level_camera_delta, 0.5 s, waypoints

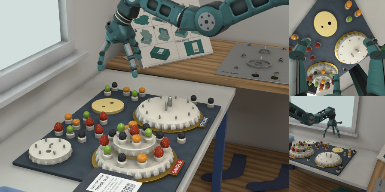R -62 482 1365, 11 99 6, 99 -11 -9, 148, tips 0 -84 153, 73 42 153, -73 42 153. Base. Camera 684, 0 40 92, 100 -1 0

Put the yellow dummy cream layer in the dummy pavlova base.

R496496511494524513500
